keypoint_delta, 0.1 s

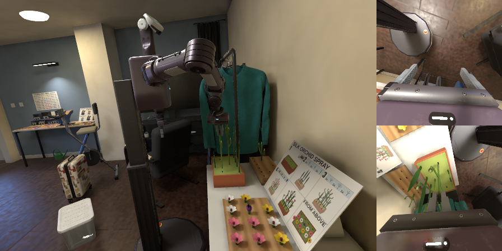R 148 302 979, 11 95 30, -94 0 34, 9. L -255 404 1446, 0 100 0, -14 0 99, 110. Base. Camera 614, -2 24 97, 99 10 0

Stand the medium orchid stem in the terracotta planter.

R501514500491499502508499496 L500500500500500500500500500 B500500500
